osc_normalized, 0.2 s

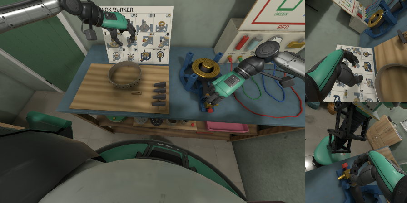R 389 -194 95, 4 3 -100, -74 67 -1, 21, tips 15 27 124, 24 63 125, 6 64 125, -10 43 55, -22 42 50. L 537 263 222, 35 4 -94, -55 82 -17, 40, tips 15 -19 124, 24 -75 126, 6 -75 125, -10 -40 66, -22 -39 59. Base. Head 14 57. Camera 105 17 512, 45 13 -88, 24 -97 -2

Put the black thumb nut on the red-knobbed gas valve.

[0.000, -0.002, -0.021, 0.000, 0.000, 0.000, 0.88, 0.000, 0.000, 0.000, 0.000, 0.000, 0.000, 0.000, 0.000, 0.000, 0.000, 0.000, 0.000, 0.000, 0.000, 0.000, 0.000, 0.000, 0.000, 0.000, 0.000, 0.000, 0.16, 0.000, 0.000, 0.000, 0.000, 0.000, 0.000, 0.000, 0.000, 0.000, 0.000, 0.000, 0.000, 0.000, 0.000, 0.000, 0.000, 0.000, 0.000, 0.000, 0.000]
